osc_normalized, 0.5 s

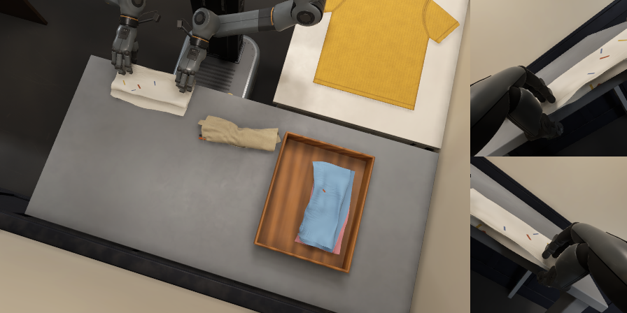R 337 -183 7, 49 5 -87, 87 -2 48, 32, tips 17 26 124, 25 66 125, 6 82 125, -14 67 121. L 343 20 7, 49 -8 -87, -87 3 -49, 43, tips 17 -13 124, 25 -64 125, 6 -79 125, -14 -66 121. Base. Camera 779 338 1165, -19 -6 -98, -28 96 0

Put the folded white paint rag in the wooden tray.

[-0.050, 0.003, 0.007, -0.004, -0.237, -0.002, 0.51, 0.001, 0.040, 0.000, 0.004, 0.022, 0.002, 0.000, 0.000, 0.000, 0.007, -0.031, -0.002, -0.051, 0.000, 0.010, -0.014, -0.223, -0.010, 0.37, 0.000, -0.045, 0.000, 0.000, 0.021, 0.000, 0.000, 0.019, 0.000, 0.003, 0.020, -0.004, 0.000, 0.000, 0.000]
